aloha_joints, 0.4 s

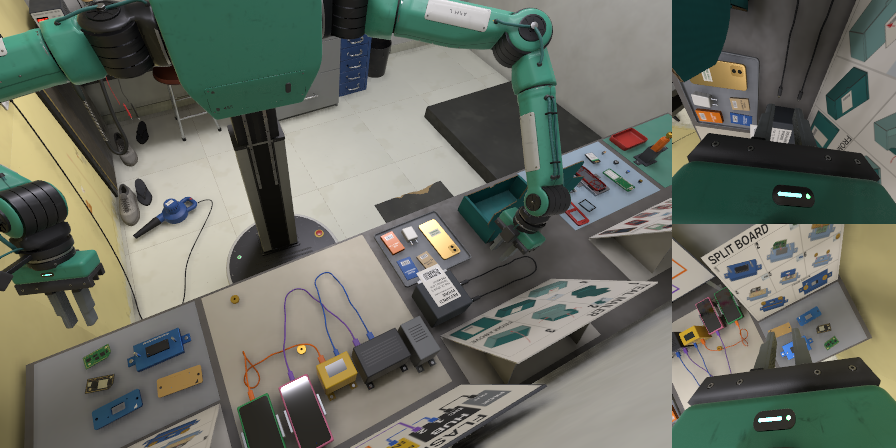R joints 83 81 -90 125 59 -69 62, 533 -424 1206, 48 -10 -87, -22 -98 0, 23. L joints 85 60 -122 74 110 -53 -80, 589 514 988, 1 -16 -99, 100 8 0, 27. Torso joints 875. Base. Camera 892 -94 1816, -53 22 -82, 35 94 2
[1.488, 1.048, -2.131, 1.289, 1.916, -0.918, -1.399, 0.25, 1.448, 1.421, -1.579, 2.179, 1.027, -1.202, 1.090, 0.21, 0.875, 0.000, 0.000, 0.000]

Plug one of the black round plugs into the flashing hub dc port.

[1.316, 0.943, -2.115, 1.174, 1.965, -0.792, -1.464, 0.25, 1.446, 1.422, -1.580, 2.180, 1.025, -1.200, 1.092, 0.21, 0.876, 0.000, 0.000, 0.000]
